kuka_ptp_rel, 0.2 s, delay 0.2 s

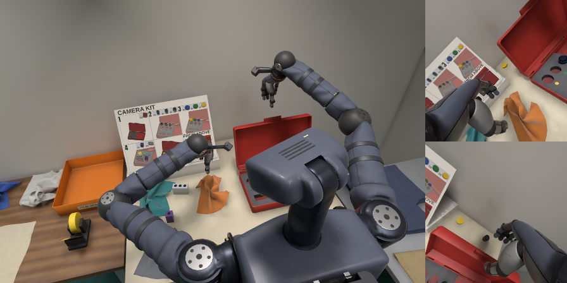R joints 105 24 -76 57 -107 89 -148, 695 -184 352, -11 0 -99, 99 -2 -11, 59, tips 15 9 125, 21 83 125, 4 84 125, -12 83 122, -28 84 110. L joints 87 44 -77 112 63 -78 53, 547 118 200, 0 0 -100, -96 28 0, 59, tips 15 -10 124, 24 -84 125, 6 -84 125, -10 -40 66, -22 -39 59. Torso joints 646. Base. Camera -230 222 977, 75 -12 -64, -22 -97 -7

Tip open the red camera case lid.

R: PTP_REL {A1 -2.15, A2 2.07, A3 -0.51, A4 4.17, A5 -0.63, A6 -1.36, A7 2.21}
R: GRIP(45.1)
R: SET_thumb({thumb_x 0.0, thumb_y 1.9, thumb_z 0.0})
R: SET_index({index_x 0.0, index_y -2.6, index_z 0.0})
R: SET_middle({middle_x 0.0, middle_y -3.1, middle_z 0.0})
R: SET_ring({ring_x 0.0, ring_y -1.5, ring_z 0.0})
R: SET_little({little_x 0.0, little_y -1.9, little_z 0.0})
L: GRIP(59.3)
